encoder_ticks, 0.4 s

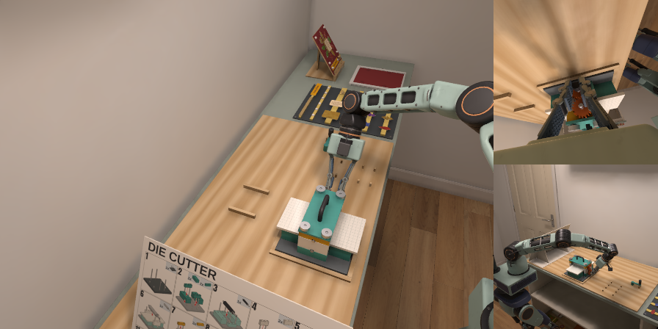R joints 69 68 40 63 -13 80 -127, 452 -328 885, 1 55 -83, -100 2 0, 17. Torso joints 376. Base. Camera 343 437 1657, 35 -67 -65, -90 -43 -4
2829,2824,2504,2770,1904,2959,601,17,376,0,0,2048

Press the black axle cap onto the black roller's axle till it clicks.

2832,2815,2506,2793,1907,2946,606,0,376,0,0,2048
